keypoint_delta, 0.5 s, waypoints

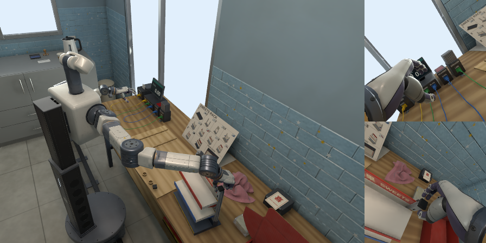R 236 877 741, 1 100 0, 91 -1 42, 39, tips 15 19 124, 23 73 126, 5 74 125, -10 42 62, -22 39 55. L -359 984 1727, 58 79 18, -72 61 -33, 70, tips 15 -5 125, 24 -89 126, 7 -89 125, -10 -40 66, -22 -39 60. Base. Camera 1176, 3 57 82, 100 -6 0

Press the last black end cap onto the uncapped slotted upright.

R491473508499499498488502499t500500500i500501500m501500500r500499505l501499505 L500500500503497501497503498t500500500i500500500m500500500r500500500l500501500 B500500500
